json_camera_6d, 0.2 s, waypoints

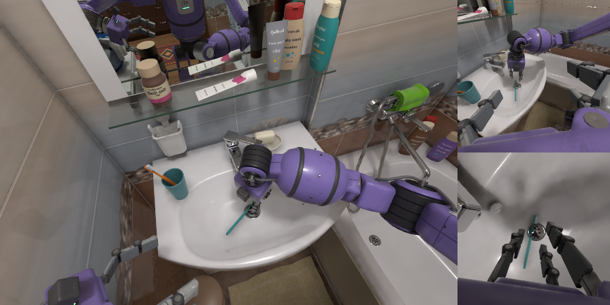R 83 147 721, 8 50 86, 75 54 -38, 40. L -92 192 366, 76 -21 62, 65 33 -68, 128. Camera 1541, -10 -64 -76
{"right": {"position": [0.083, 0.147, 0.721], "rotation": [0.657, -0.677, 0.332, 0.750, 0.539, -0.384], "gripper": 0.040}, "left": {"position": [-0.092, 0.192, 0.366], "rotation": [0.062, -0.923, -0.381, 0.652, 0.326, -0.684], "gripper": 0.128}}

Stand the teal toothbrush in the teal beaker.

{"right": {"position": [0.084, 0.151, 0.728], "rotation": [0.678, -0.657, 0.331, 0.731, 0.552, -0.401], "gripper": 0.034}, "left": {"position": [-0.092, 0.192, 0.366], "rotation": [0.062, -0.922, -0.381, 0.652, 0.327, -0.684], "gripper": 0.128}}
